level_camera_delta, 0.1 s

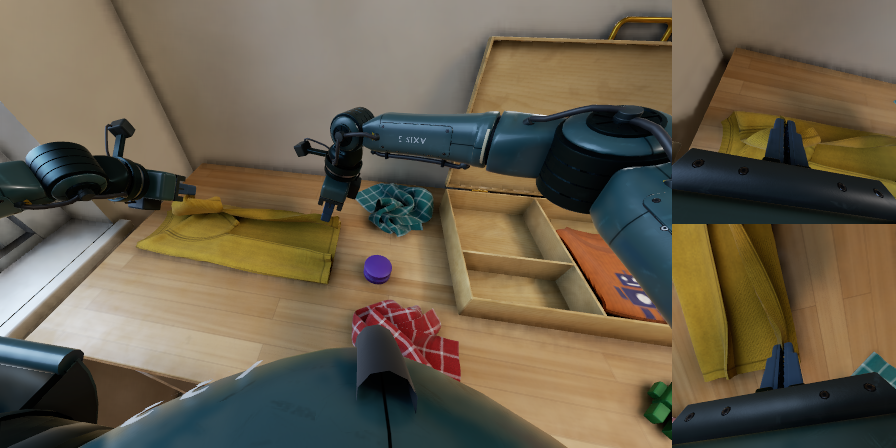R -21 391 409, -24 97 4, 18 0 98, 3. L -318 332 424, 15 69 71, 98 0 -21, 4. Base. Head 8 46. Camera 1174, 0 72 70, 100 0 0

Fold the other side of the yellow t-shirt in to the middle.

R499504494500500500497 L496515478503500499502 B500500500 E501500
